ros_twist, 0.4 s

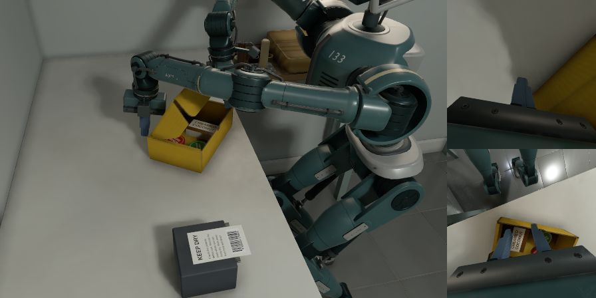R 371 -34 126, -12 15 -98, 2 99 15, 40. L 606 -24 38, 10 -1 -99, -99 7 -10, 0. Base. Camera 508 917 718, -11 -77 -62, -99 11 3

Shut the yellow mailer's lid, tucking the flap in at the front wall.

right_twist: {linear: {x: 0.012, y: 0.038, z: 0.000}, angular: {x: -0.35, y: 0.05, z: -0.11}}
right_gripper: {position: 0.040}
left_twist: {linear: {x: 0.000, y: 0.000, z: 0.000}, angular: {x: 0.00, y: 0.00, z: 0.00}}
left_gripper: {position: 0.000}
cmd_vel: {linear: {x: 0.000, y: 0.000}, angular: {z: 0.000}}
